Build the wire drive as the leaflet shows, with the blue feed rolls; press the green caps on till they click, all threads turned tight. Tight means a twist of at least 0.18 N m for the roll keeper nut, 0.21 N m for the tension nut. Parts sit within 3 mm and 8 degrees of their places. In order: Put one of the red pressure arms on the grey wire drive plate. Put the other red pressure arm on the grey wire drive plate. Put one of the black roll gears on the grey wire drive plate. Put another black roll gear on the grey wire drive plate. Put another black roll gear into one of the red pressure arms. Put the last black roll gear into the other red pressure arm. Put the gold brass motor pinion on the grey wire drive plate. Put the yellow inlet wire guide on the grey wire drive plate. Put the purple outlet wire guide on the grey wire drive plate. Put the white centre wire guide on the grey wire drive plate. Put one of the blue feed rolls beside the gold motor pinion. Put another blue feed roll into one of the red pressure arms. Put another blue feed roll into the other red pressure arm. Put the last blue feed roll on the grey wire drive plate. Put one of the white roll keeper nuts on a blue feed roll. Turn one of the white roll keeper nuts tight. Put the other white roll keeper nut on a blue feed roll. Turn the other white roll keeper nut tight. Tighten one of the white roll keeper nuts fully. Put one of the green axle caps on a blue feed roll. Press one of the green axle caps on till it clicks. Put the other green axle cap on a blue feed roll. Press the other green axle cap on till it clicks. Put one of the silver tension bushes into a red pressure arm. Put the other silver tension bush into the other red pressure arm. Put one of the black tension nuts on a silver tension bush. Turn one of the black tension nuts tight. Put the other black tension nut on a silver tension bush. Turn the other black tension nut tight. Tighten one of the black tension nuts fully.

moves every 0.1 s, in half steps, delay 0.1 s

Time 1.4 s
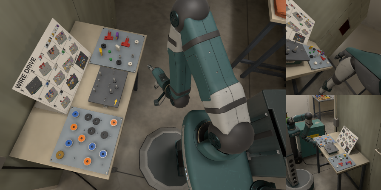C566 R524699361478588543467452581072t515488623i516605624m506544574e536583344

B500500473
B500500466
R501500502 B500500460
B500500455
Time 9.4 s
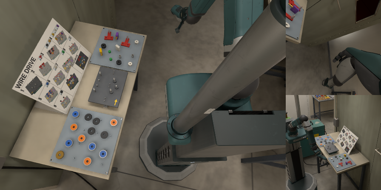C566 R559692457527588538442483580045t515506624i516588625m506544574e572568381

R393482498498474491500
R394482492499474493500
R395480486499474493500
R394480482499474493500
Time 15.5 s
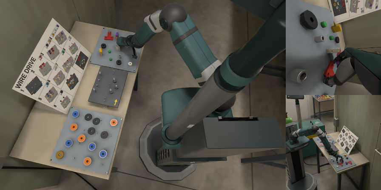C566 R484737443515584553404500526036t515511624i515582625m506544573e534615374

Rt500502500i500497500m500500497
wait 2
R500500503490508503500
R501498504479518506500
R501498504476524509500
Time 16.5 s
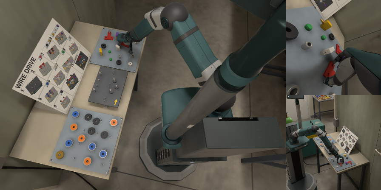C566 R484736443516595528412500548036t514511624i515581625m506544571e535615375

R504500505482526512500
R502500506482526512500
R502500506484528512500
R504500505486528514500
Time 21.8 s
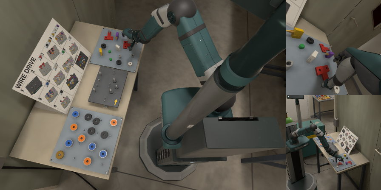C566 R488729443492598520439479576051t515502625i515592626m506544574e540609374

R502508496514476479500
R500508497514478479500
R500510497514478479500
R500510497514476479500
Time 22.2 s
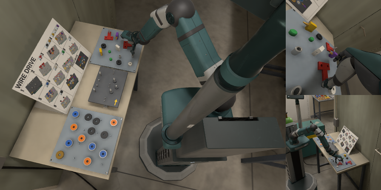C566 R489731442503595530423483561051t515502625i515592626m506544574e539610374

R499508498515476480500
R498508497514478482500
R499510496512476480500
R499512496514476479500
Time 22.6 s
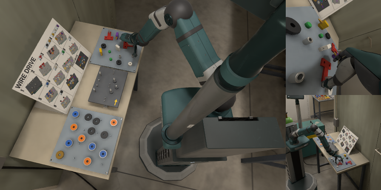C566 R489733442511590542411490545051t515502625i515592626m506544574e538611374

R500512497514478482500
R500514497510484487500
R500516500505492493500
R500512500503496498500
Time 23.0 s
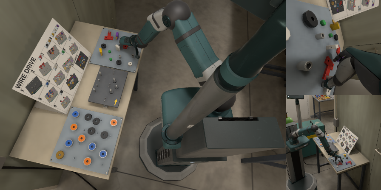C566 R489736442515584552404499529051t515502625i515592626m506544574e536613374

hold
hold
Rt501504500i500496500
hold
Ri500495500
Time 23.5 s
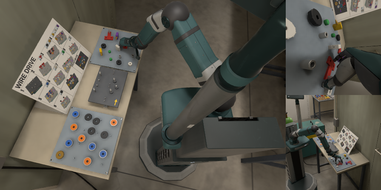C566 R489737442515583554404500527049t514503624i515591625m506544574e536614375

Rt501504500i500495500
Rt501504500i500495500
Rt501501500i501500500
Rt501502500i501497500m500500499
Rm500500498
Rt501503500m500500497
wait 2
R501500502488510504500
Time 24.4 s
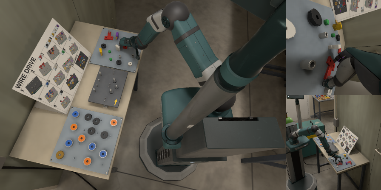C566 R489737442515583554404500527046t514505624i515587625m506544572e536614375

R501498504478520507500
R499498506476522509500
R499500506476522509500
R501500504477524510500
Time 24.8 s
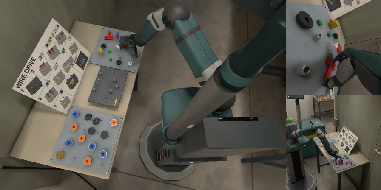C566 R489737442517590541408500538045t514505624i515587625m506544571e536614375

R502500506480526511500
R502500506480526511500
R502500506482526512500
R504502505484526512500
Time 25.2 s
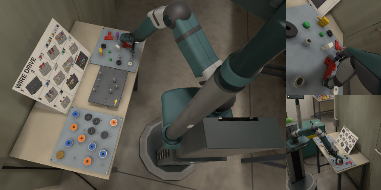C566 R489736442515596523417500555045t515505624i515587625m506544571e537614376

R504502505484528512500t501503500i500496500m500500499
R504502505484528512500
R504502505487526513500t501502500i500497500
R505502503493516508500t500501500i500499500
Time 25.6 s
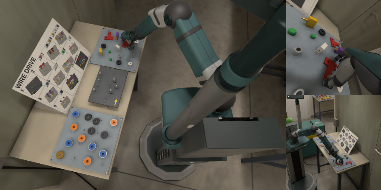C566 R489737443509599508430500571045t515505624i515587625m506544571e538614376

Rt499499500i500502500m500500501
Rt499497500i500504500
Rt499496500i500504500
hold
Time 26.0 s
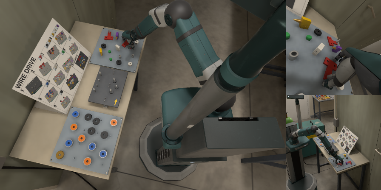C566 R489737443505600505435500576048t515503624i515589625m506544571e539614377

Rt500498500i500503500
Rt501500500
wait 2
R498500497505490493500
R496500495511478488500
R495500494513474487500t499500500
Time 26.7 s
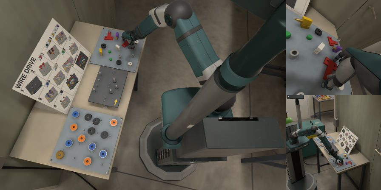C566 R489737443507600507432500574051t515501624i515592625m506544571e538614377

R496500495513476487500
R498500497508486494500
R499500498503496498500i500499500
hold
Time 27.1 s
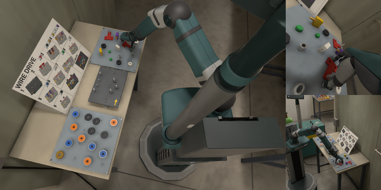C566 R488737442513598517422500562051t514501624i515592625m506544571e538614376

R500500500500500500500
Rt501506500i500493500m500500503
hold
Rt501506500i500493500
Rt500505500i500493500
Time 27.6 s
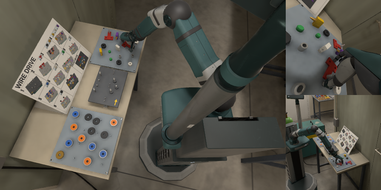C566 R488737442513598517421500561047t515504624i515589625m506543573e537614376

Rt500503500i500496500
Rm500500498
Rm500500497
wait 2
R501500502494510505500
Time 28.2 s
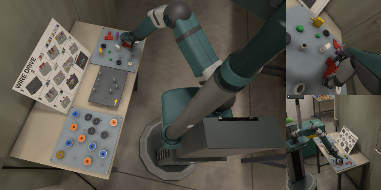C566 R488737442513598517421500562044t515506624i515586625m506544572e537614376

R502500503487522510500
R504500505486526514500
R502500503487524513500t500502500i500498500m500500499
R501500502492514506500t500501500i500499500
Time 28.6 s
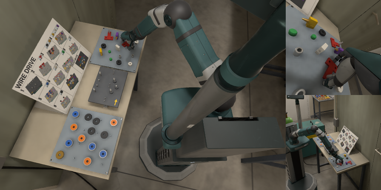C566 R488737442508599508430500571044t515506624i515586625m506544571e538614376

Rt500499500i500501500m500500501
Rt500497500i500503500m500500501
R501500502500500500500t500496500i500504500
Ri500503500
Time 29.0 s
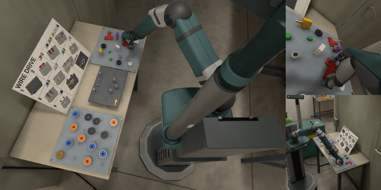C566 R488737442506600504435501576046t515504624i515588625m506544572e538614377

R500500500t500499500
Rt500501500i500502500
hold
Ri500501500
Rm500500501
Ri500499500m500500502
Rm500500502
hold
R502502499m500500501
R502504499
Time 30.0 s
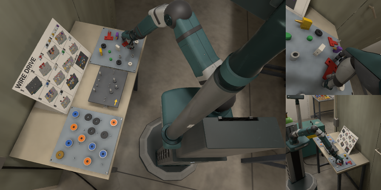C566 R488737442506600504435501576049t515503624i515590625m506544574e538614377

hold
Ri500499501
Rt501506501i501492501
Ri500493500
Rt500505500i500495500
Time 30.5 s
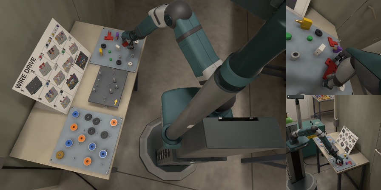C566 R488737442506600505435500576046t515505624i515589625m506543574e538614377

Rt500499500i501500500
Rt500503500i500496500m500500499
Rt501505500i501494500m500500497
R502504499t500506500
Rt501507500i501493500m500500497
Rt500506500m500500497
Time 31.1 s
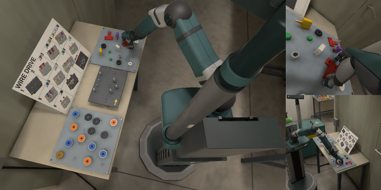C566 R489737442506600505435500576043t515506624i515586625m506544571e538614377

Rm500500497
Rt500506500m500500497
hold
R502502499m500500497
R502498499
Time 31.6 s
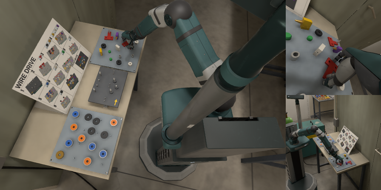C566 R489737442506600505435500576043t515507624i515586625m506544568e538614377

R502494499
R500486500
R499472498
R498458494
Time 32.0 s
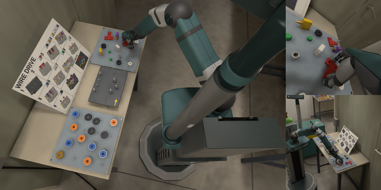C566 R489736442506600504435501576043t515507624i515586625m506544565e539613376

R491448476500496500500
R482444455500492500500
R473448437500490500500
R466454422500486500500
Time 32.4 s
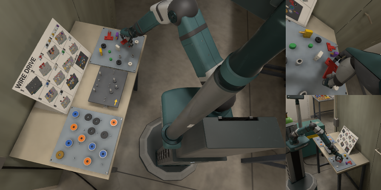C566 R487726438506600505433500574043t515507624i515586625m506544565e540604371

R463464412500484500500
R461472409500484500500
R461476409499482498500
R459480407499482498500
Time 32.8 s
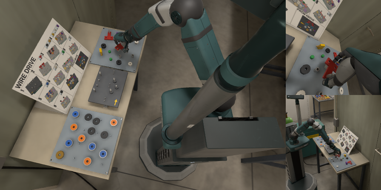C566 R479716419505600506424499565043t515507624i515586625m506544565e539595360

R458482406498482501500
R457484404498482501500
R457486404500480500500
R457488404499480498500
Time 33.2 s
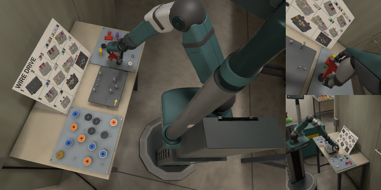C566 R471712398504600506416500554043t515507624i515586625m506544565e537589350

R459490403499480498500
R459492403500478500500
R457494404500480500500
R459496407498480501500
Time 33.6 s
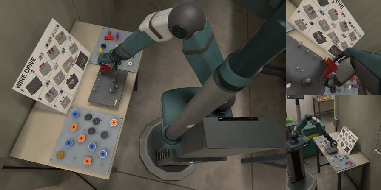C566 R462710378503600507408500539043t515507624i515586625m506544565e535587341

R464498416498482501500
R468500428498484501500
R473502440500488500500
R481506454500490500500
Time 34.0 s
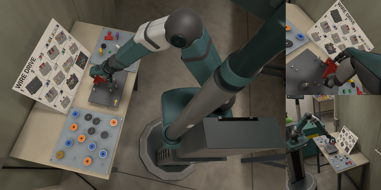C566 R454710360502600507404500526043t515507624i515586625m506544565e532587334

R489504473
hold
hold
Rt502506500i500493500m500501500
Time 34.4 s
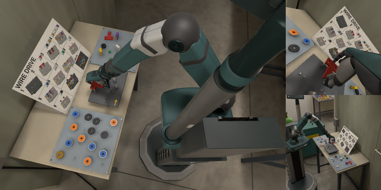C566 R452711354502600507402500522043t515507624i515586625m506544565e530587332

R502500499500500500500
R503502498499500498500
R503504498
R502506499t499507500
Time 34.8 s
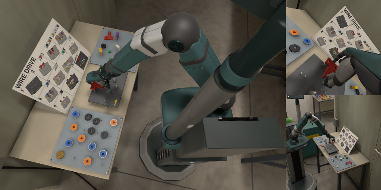C566 R452711354502600507402501522043t517507624i515585625m506544565e530587331

R500506500
R500504500
hold
hold
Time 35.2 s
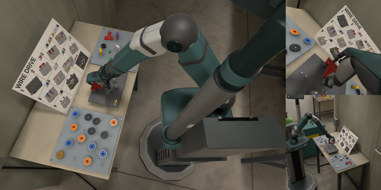C566 R452712354502600507402501522043t516507624i515585625m506544565e529588332

hold
R500500500502498499500
hold
R500498500502498499500
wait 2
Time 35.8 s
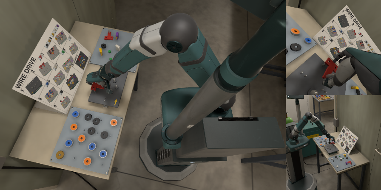C566 R452712354503600507402502521043t516507624i515585625m506544565e529588332

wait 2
R500500503
R500500503501500502500
hold
R502502499
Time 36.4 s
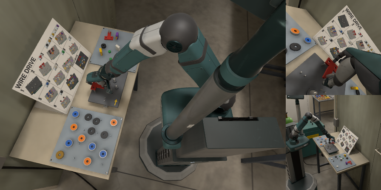C566 R452712354503600508402501520043t516507624i515585625m506544565e529588332

R502504499
R500506500
R500506500
hold
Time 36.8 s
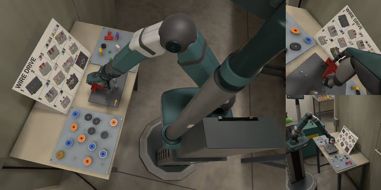C566 R452713354503600508402501520043t516507624i515585625m506544565e528589332

hold
hold
R500502500
R500508500
R500510500
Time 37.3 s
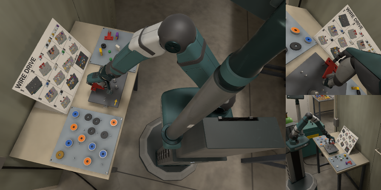C566 R452714354503600508402501520043t516507624i515585625m506544565e528589332

R500510500
R500510500t499506500
R500510500
R502510499
